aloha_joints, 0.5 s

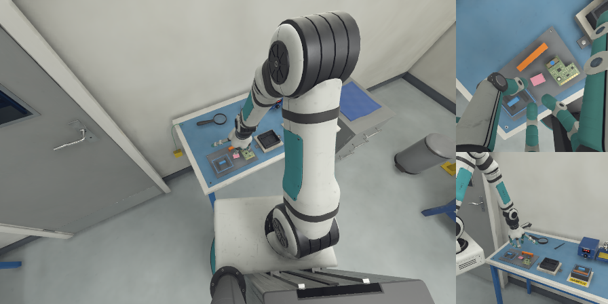R joints -13 28 132 9 6 164, 483 106 124, 23 7 -97, -91 -34 -24, 30, tips 0 -23 147, 111 -36 131, 14 19 146, -13 19 146, -113 -37 129. Torso joints 755. Camera 8 183 902, 49 -3 -87, -6 -100 0
[-0.234, 0.482, 2.306, 0.156, 0.113, 2.870, 0.19, 0.000, -0.023, 0.147, 0.111, -0.036, 0.131, 0.014, 0.019, 0.146, -0.013, 0.019, 0.146, -0.113, -0.037, 0.129, 0.755]

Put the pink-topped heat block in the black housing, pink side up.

[-0.211, 0.651, 2.171, 0.240, 0.234, 2.902, 0.20, 0.000, -0.023, 0.147, 0.113, -0.037, 0.129, 0.014, 0.019, 0.146, -0.014, 0.019, 0.147, -0.113, -0.037, 0.129, 0.755]
